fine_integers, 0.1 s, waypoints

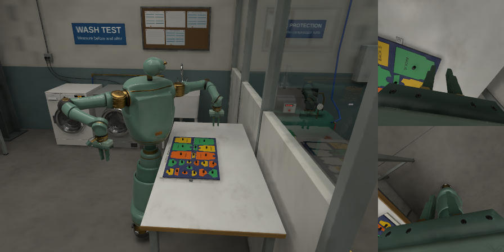R 299 -446 124, 0 0 -100, -83 -56 0, 26. L 293 443 123, 0 0 -100, 54 84 0, 26. Base. Camera 1530 -765 827, -73 56 -39, 60 80 1
29930,-44563,12385,-27775,14653,28,2587,29258,44316,12275,-8906,-30118,-38,2585,0,0,0

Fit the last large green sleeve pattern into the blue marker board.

30004,-44591,12411,-27817,14697,52,2587,29101,44808,12366,-8919,-30159,41,2585,-42,35,4
